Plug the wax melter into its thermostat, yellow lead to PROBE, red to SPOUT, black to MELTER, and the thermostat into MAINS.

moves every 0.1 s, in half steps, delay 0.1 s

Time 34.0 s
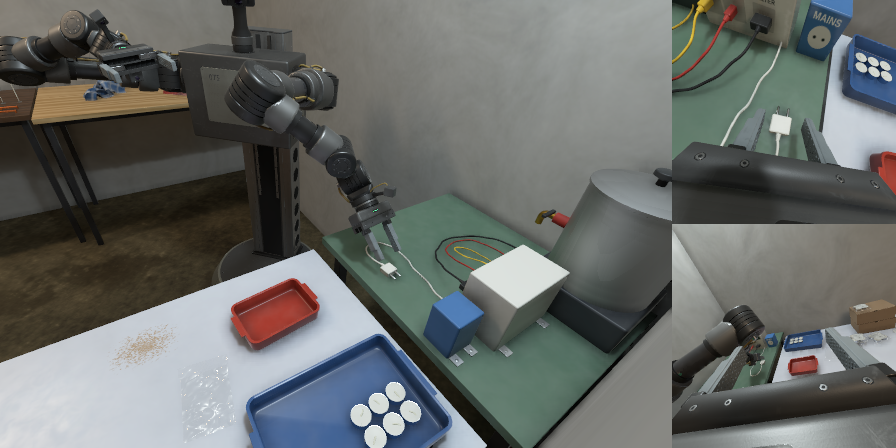C535 R400544447571507430429510430110e289553497 L542638412546569443422500437052e459550435

hold
hold
hold
L505512497
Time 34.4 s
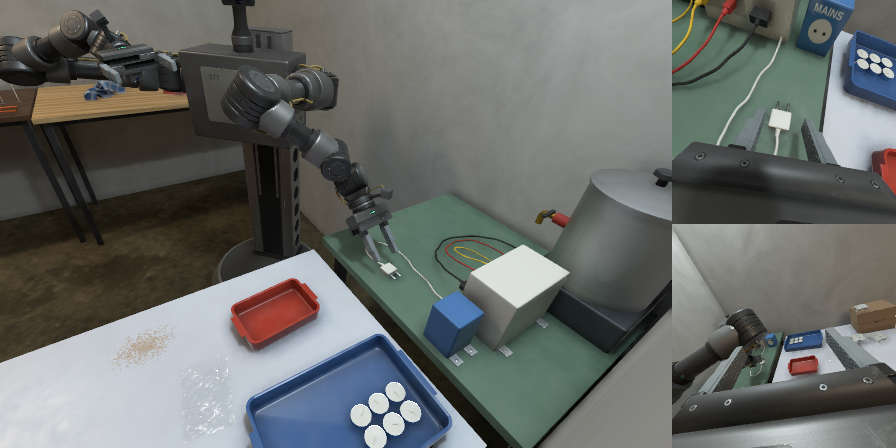C535 R400544447571507430429510430110e289553497 L541640412546568443422500437052e458552435

L509524493500502500500
L512536490
L514540488500502500500
L509536491
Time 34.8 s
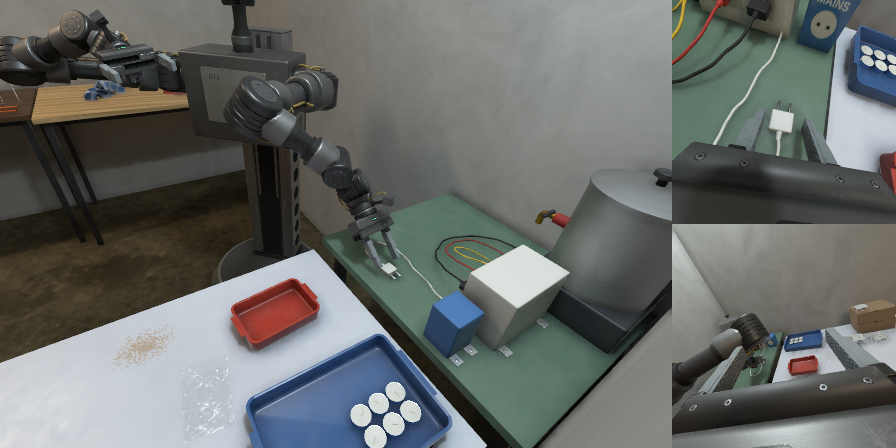C535 R400544447571507430429510430110e289553497 L542645410545569443422500438052e459556434

L505524495
L500512498
hold
hold
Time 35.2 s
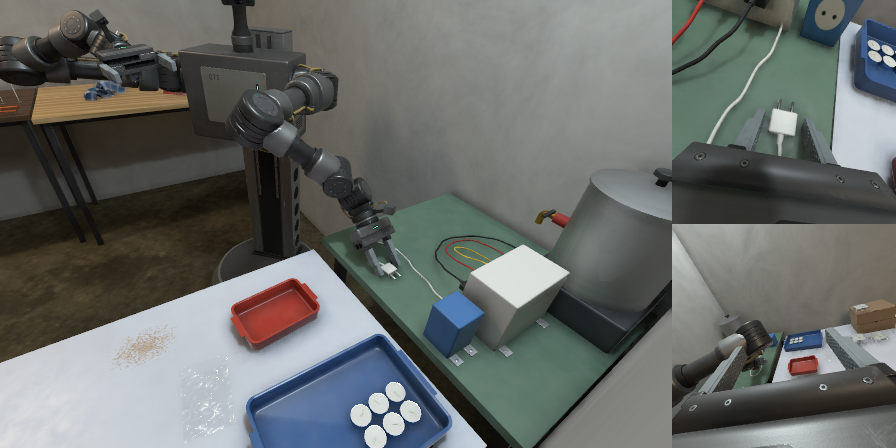C535 R400544447571507430429510430110e289553497 L543649409545568443421500438052e459562433

hold
L500500502500500500469
hold
hold
hold
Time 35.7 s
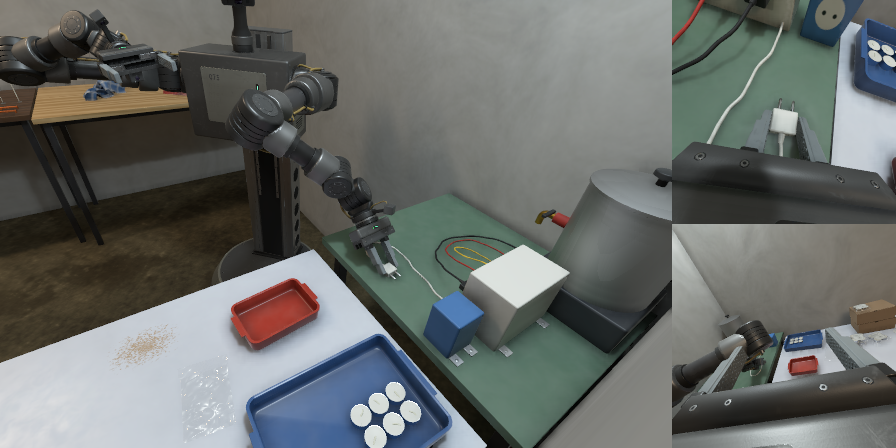C535 R400544447571507430429510430110e289553497 L543649410545568443421500438034e459563433

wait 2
L502494498
L502482498
L503468490
L507456479500502500500e520444499
